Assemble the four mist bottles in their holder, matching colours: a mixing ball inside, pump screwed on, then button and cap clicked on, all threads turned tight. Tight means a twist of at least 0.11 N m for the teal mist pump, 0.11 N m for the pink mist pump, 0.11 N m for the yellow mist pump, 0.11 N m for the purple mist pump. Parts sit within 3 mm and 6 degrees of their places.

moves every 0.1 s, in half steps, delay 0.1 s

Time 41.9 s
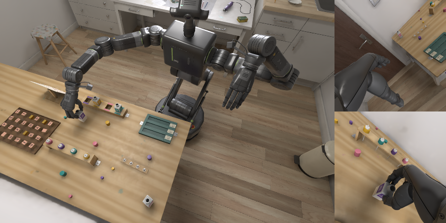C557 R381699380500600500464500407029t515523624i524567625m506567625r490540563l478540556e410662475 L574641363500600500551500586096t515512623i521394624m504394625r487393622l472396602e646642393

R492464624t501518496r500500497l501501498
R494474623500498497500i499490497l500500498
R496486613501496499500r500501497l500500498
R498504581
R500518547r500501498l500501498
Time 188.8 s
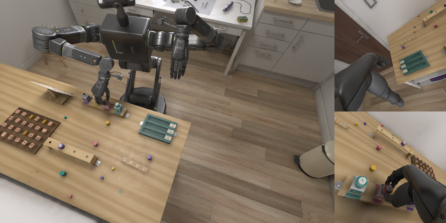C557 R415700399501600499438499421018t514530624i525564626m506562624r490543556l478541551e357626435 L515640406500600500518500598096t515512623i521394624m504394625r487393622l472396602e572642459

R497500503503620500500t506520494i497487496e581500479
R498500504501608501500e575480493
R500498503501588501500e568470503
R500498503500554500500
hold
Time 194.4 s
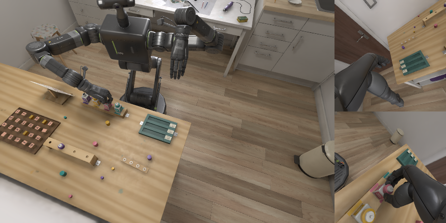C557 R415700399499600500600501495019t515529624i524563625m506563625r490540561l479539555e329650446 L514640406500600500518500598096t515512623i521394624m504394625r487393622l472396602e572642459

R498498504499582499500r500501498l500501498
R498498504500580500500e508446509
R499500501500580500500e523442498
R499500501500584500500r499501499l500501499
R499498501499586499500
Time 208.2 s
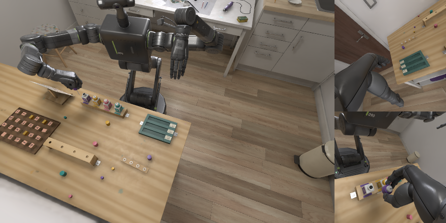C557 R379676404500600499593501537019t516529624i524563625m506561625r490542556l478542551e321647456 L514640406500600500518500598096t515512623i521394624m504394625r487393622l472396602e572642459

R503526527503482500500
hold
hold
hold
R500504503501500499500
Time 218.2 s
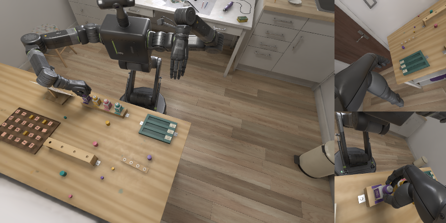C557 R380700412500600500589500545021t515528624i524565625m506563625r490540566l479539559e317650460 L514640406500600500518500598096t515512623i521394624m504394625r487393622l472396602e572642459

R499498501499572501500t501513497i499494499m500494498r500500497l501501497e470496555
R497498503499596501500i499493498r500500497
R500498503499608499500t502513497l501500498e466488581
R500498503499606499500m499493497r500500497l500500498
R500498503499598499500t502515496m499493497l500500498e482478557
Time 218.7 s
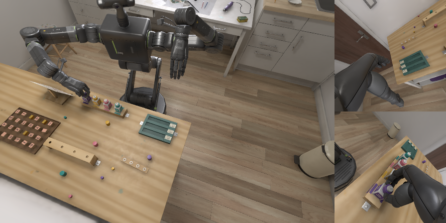C557 R380700412499600500597501475020t514529624i524564625m507564625r490540561l479540555e310649474 L514640406500600500518500598096t515512623i521394624m504394625r487393622l472396602e572642459

R500498500499590499500t503518495i499492498m499492497r500501497l500500498
R500498500499586499500t503519494m500492497r500501497l500501498
R500498500501584499500i499491498l500501498
R501500501501584499500i498491497r500501498e506474495
R500500500500586500500
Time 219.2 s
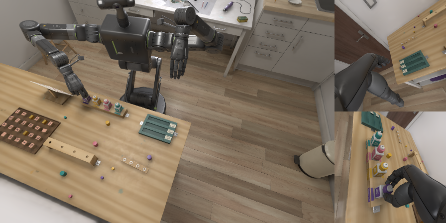C557 R380700412500600500554500416019t515530624i524564625m506564625r490541557l478541552e308645484 L514640406500600500518500598096t515512623i521394624m504394625r487393622l472396602e572642459

R500498500499586501500m499491496r500501499l500501499
R499498499500592500500
R499500499500602500500e543458417
R499500499500610500500r499501499
R500498500500616503500e579452388
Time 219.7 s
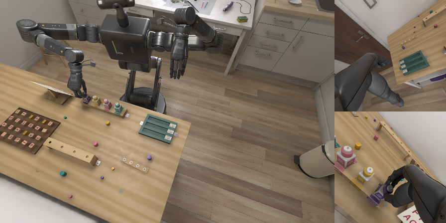C557 R380700412501600500477500403019t515530624i524564625m506563625r490542556l478542551e313638472 L514640406500600500518500598096t515512623i521394624m504394625r487393622l472396602e572642459

R499500501501620501500
R499498501501622501500e589468407
R499500501501624501500e596454424
R500498503501622501500e597440446
R500498503501616501500e585448462
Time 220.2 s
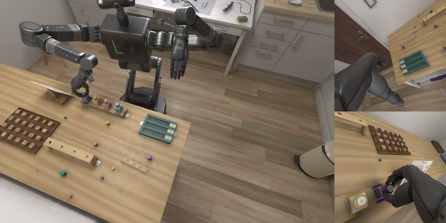C557 R380700412500600499405500469019t515530624i524564625m506563625r489542556l478542551e334628449 L514640406500600500518500598096t515512623i521394624m504394625r487393622l472396602e572642459

R500498503501604501500e563466474
R499498501500578500500e544474486
R499498501500542500500
hold
hold
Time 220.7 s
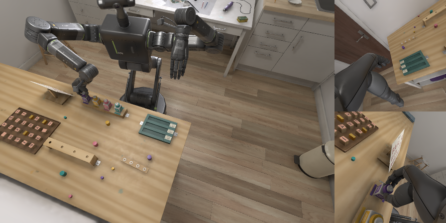C557 R380700412499600499406500534019t515530624i524564625m506563625r489542556l478542551e348619443 L514640406500600500518500598096t515512623i521394624m504394625r487393622l472396602e572642459

hold
R499498501
Rt501514496i499492498m500494498
R499498501500498500500t500505498i500497499m500498499
R499498501500494500500t500499500i500501500m500501500
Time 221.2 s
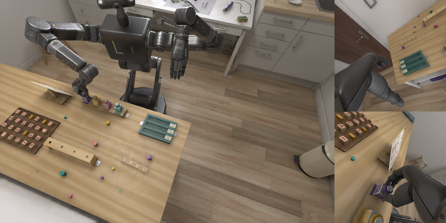C557 R380700412499600500406500534019t515530624i524564625m506563625r489542556l478542551e348619443 L514640406500600500518500598096t515512623i521394624m504394625r487393622l472396602e572642459

R497498503500486500500t500499500m500501500
R497498503499474499500t500499500i500502500m500502500
R500498503499452499500t500498500i500502500m500502500
R499498501500428500500t500495500i500504500m500505500r500500501l500500501e482486522
R499498501500408500500t500496500r500500503l501498504
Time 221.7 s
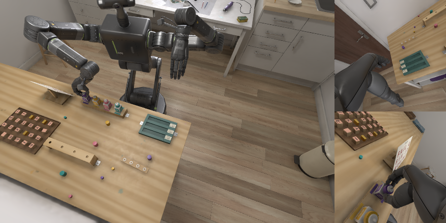C557 R380700412500600500400500509025t515527624i524567625m506566625r489542556l478542551e346618445 L514640406500600500518500598096t515512623i521394624m504394625r487393622l472396602e572642459

R497498503500394500500r501497505l500499503
R497496503500388500500m501501500r500498506l501498505e431502558
R497498503500386500500r500499503l500500503
R500498503500384500500r500500502l500500503
R500500503500386500500r500500502l500500502e400558590
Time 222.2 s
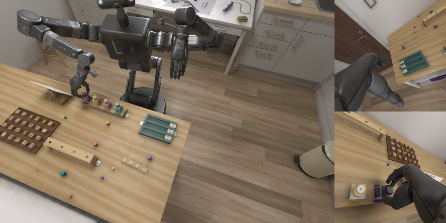C557 R380700412500600500433500425032t515523624i524570625m506570625r490540562l478540557e333618457 L514640406500600500518500598096t515512623i521394624m504394625r487393622l472396602e572642459

R499498501500390500500
R497498500500394500500r500500502l501500501
R497498500499400499500r500500502l501500501
R497498500499412499500r500500502e465534562
R497500500500418497500
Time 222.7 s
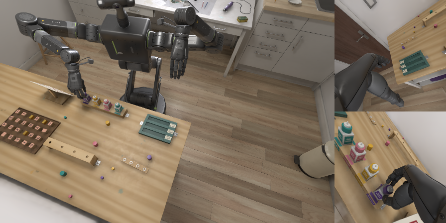C557 R380700412499600500519500402032t515523624i524570625m507570625r490540565l479540559e313632478 L514640406500600500518500598096t515512623i521394624m504394625r487393622l472396602e572642459

R499498499500422500500e482530525
R500498497499424499500e484550506
R499498499500422500500e486556494
R497500500500418500500e491560478
R499500501500412500500e500558465 Le499502496
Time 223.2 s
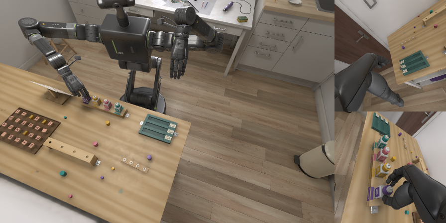C557 R380700412500600500571500429032t515523624i524570625m507570625r490540566l479540559e309641483 L514640406500600500518500598096t515512623i521394624m504394625r487393622l472396602e572642459

R501500501500404500500
R501498501500396500500
R501500501500392500500
R501498501499398499500e537504422
R500498500499420499500
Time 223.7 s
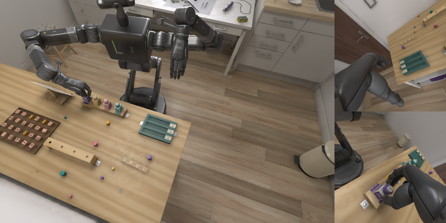C557 R380700412500600500599500515032t515523624i524570625m507570625r490540566l479540559e312651470 L514640406500600500518500598096t515512623i521394624m504394625r487393622l472396602e572642458

R499498501500456500500
hold
R500498503500498500500
hold
Rt500502500i500499500m500499500
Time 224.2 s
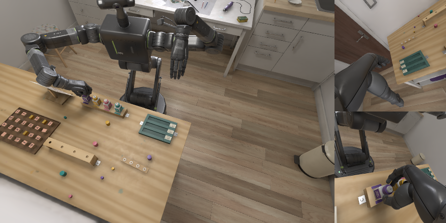C557 R380700412500600500591500541032t515523624i524570625m507570625r490540566l479540559e316651461 L514640406500600500518500598096t515512623i521394624m504394625r487393622l472396602e572642458

R499500501499494501500t500505500i500495500m500495500
R497500503499486501500
R497498503500488500500t500504500i500495500m500495500
Rt500504500i500495500m500495500
R500498503t500499500i500495500m500499500
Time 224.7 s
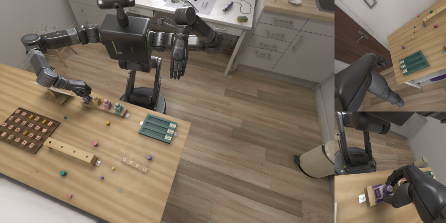C557 R380700412500600500588500547023t515527625i524565625m507565625r490540566l479540559e317651460 L514640406500600500518500598096t515512623i521394624m504394625r487393622l472396602e572642458

Rt500503499i499499499m500499499
R500498503500504500500t501511497i499497499m500496498r500500498l500500499
R499498501500512500500t501519495i499494498m499493497r500500497l500500497
R499498501500538500500t501517495i499493498
R499498501499566501500i499491497m499492497r500500497e473494550
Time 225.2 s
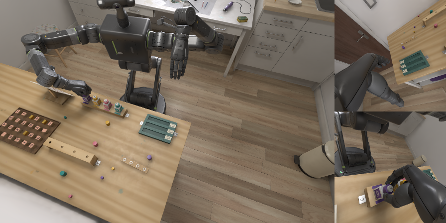C557 R380700412500600500590500544020t515529624i524564625m506564625r490540564l479540558e317651461 L514640406500600500518500598096t515512623i521394624m504394625r487393622l472396602e572642458

R499498501499592501500m500491497r500500497l501501498
R497498503500608500500t503516496l501501498
R500498503499608499500t503517495r500500497l501501498e469482581
R500498503499598499500t503518495l500500498
R501498501499590499500r500501497l500500498
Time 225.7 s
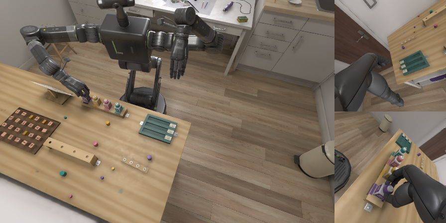C557 R380700412499600500593501463019t514530624i524563625m506564625r490540560l479541554e309649477 L514640406500600500518500598096t515512623i521394624m504394625r487393622l472396602e572642458

R499498501499588499500i498491498l500500498
R499498501500584500500e499484514
R499500501500584500500
R500500500500588500500i498491497m500491496r500501499l500501499e505494476
R500498500499594499500
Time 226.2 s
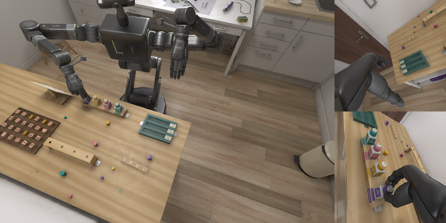C557 R380700412499600500550501414019t514530624i524563626m506564625r490541557l479541552e308645483 L514640406500600500518500598096t515512623i521394624m504394625r487393622l472396602e572642458

R499498499500600500500
R499498499500606500500t504518494r499501499
R500500500500614500500e561462392
R500500500500620500500
R500498500500622500500e588456392 Le500500500
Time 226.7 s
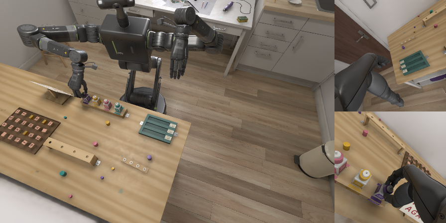C557 R380700412501600500457500410019t515530624i524563625m507563625r490542556l478542551e315641466 L514640406500600500518500598096t515512623i521394624m504394625r487393622l472396602e572642458

R501500501501620501500e600432410
R500498503501622501500e607410433
R497498503501622501500e602412454
R497498503501616501500e582446465
R499498501500604500500e562466476
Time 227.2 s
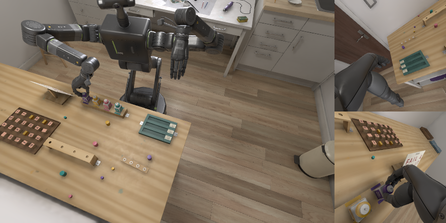C557 R380701412500600499402500481019t515530624i524563625m507563625r490542556l478542551e339625446 L515641406500600500518500598096t515512623i521394624m504394625r487393622l472396602e572642458

R499500501501574499500e543474488
R499498501500538500500
hold
hold
hold
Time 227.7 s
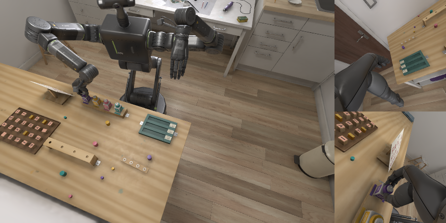C557 R380701412499600500406499534019t515530624i524563625m507563625r490542556l478542551e348619443 L514640406500600500518500598096t515512623i521394624m504394625r487393622l472396602e572642458

hold
hold
R499498501499496499500t502516495m499493497r500501500
R499498501499492499500t501507498i499496499m500497499
R497498503500484500500t500499500i500501500m501500500r500499500
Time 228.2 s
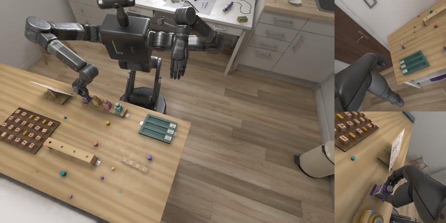C557 R380701412500600500405500532019t515529624i524563625m506563625r490543556l478542551e348619443 L514640406500600500518500598096t515512623i521394624m504394625r487393622l472396602e572642458

R497498503500474500500t500499500m501501500r500499500
R499498501500450500500t500499500i500502500m500502500
R499498501500428500500t500499500i500502500m500503500
R500498503500414500500t500497500i500504500m500504500e471488530
R498496504500408500500t499496500i500504500m500504500r500500503l501498502
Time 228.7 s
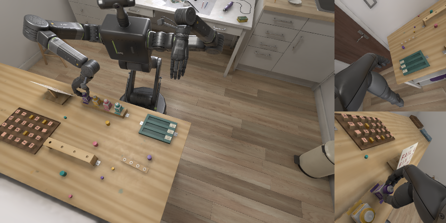C557 R380701412500600500400500493025t516527624i524566625m507566625r490542556l478542551e345618446 L515640406500600500518500598096t515512623i521394624m504394625r487393622l472396602e572642458

R497496503500406500500r500499504l501497503
R499498501500406500500i500502500r500499507l500498505e437506553
R499500501500410500500
R499498501500416500500r500500504l500500502
R499498501500446500500r500500502l501500502e456512544
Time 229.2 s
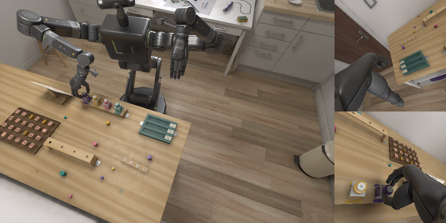C557 R380700412500600500430500429032t515523624i524570625m507570625r490541563l478539556e332618457 L514640406500600500518500598096t515512623i521394624m504394625r487393622l472396602e572642458

Rr500500502
R499498501500496500500l501500502
Rl500500502
hold
hold
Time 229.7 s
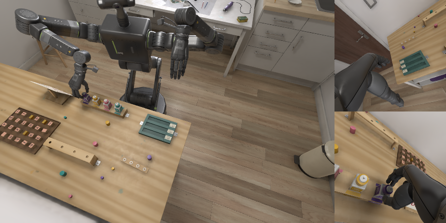C557 R380700412500600500449500414033t515523624i524570625m507570625r490541566l479539559e326620463 L515640406500600500518500598096t515512623i521394624m504394625r487393622l472396602e572642458

R499500501499494499500t500505500i500495500m499495500
R499500501499486499500e483520511
R499500501500488500500t500505500i500494500m500495500
Rt500505500i500494500m500495500
Rt500499500i500494500m500495500
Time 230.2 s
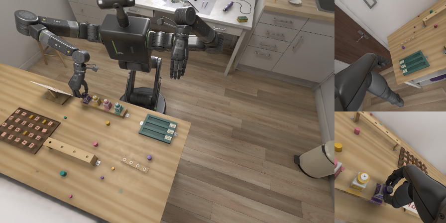C557 R380700412500600500455500411023t515527625i524565626m506565625r490541566l478539559e324622465 L514640406500600500518500598096t515512623i521394624m504394625r487393622l472396602e572643458

Rt500501500i500498500m500499500
R499500501500508500500t501511497i499496498m500497498r500500499l501500499e500506492
R497500503500520500500t502521494i498493497m500494497r500500497l501500497e508506482
R499500501500542500500t502525492i498489496m499491496
R499498501500560500500t502523492m499490496r500500497l501500497
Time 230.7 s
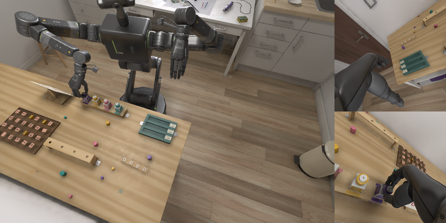C557 R380701412500600500447500415019t515529624i524563625m506563625r490541564l479539557e325623463 L514640406500600500518500598096t515512623i521394624m504394625r487393622l472396602e572642458

R500498500500572500500i498488496r500500497l501501497
R499500501500574500500m500489496e554488450
R499498501500576500500r500500497l500500498
R497498503500574500500t505522493l500500498e552488462
R500498503500568500500t507522493m500488495r500501497
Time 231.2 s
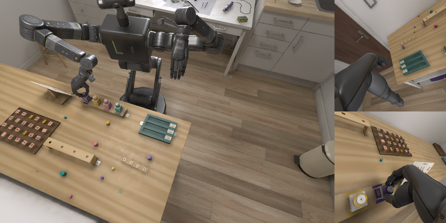C557 R380701412500600500411500455019t512530624i524562625m506564625r490540560l479540554e336621451 L515640406500600500518500598096t515512623i521394624m504394625r487393622l472396602e572642458

R497498503500562500500e538492476
R499498501500556500500t509522493r500501498l500501499
R497498503500550500500t511522493r500501498
R498498504500544500500
R498498504500540500500t512523493r499501499l500501499
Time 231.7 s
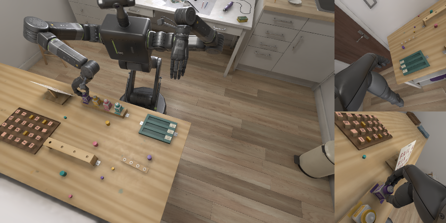C557 R380701412500600500400500509018t510530624i524561625m507564625r490542557l478541552e345620445 L515640406500600500518500598096t515512623i521394624m504394625r487393622l472396602e572642458

R500498503500536500500
R500498503500532500500t512523492m499487494r500501499e520488495
R500498503499520499500
R498498504t513523492r500501500
hold
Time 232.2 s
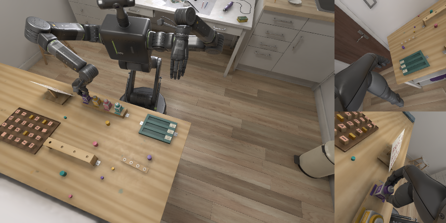C557 R380701412500600500406500533018t510530624i524561625m507565626r490543556l478542551e348619443 L514641406500600500518500598096t515512623i521394624m504394625r487393622l472396602e572642458

Rt514523492
hold
Rt508512497i499495499m499492497
Rt499500500i500499500m500499500
R498496504t500499500i500501500m500501500
Rt500499500i500502500m500502500
